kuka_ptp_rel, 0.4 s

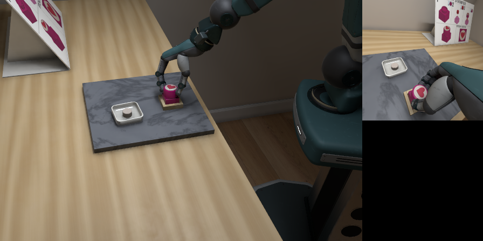R joints -7 1 130 14 43, 508 89 63, 4 42 -91, 88 -44 -16, 31, tips 15 24 124, 21 71 125, 4 70 124. Torso joints 468. Camera 418 901 628, 5 -77 -64, -99 -11 5

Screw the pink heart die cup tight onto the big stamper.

PTP_REL {A1 0.41, A2 -1.44, A3 4.66, A4 -7.75, A5 9.77}
GRIP(16.3)
SET_thumb({thumb_x -0.1, thumb_y -3.3, thumb_z 0.2})
SET_index({index_x 0.7, index_y 1.9, index_z 0.2})
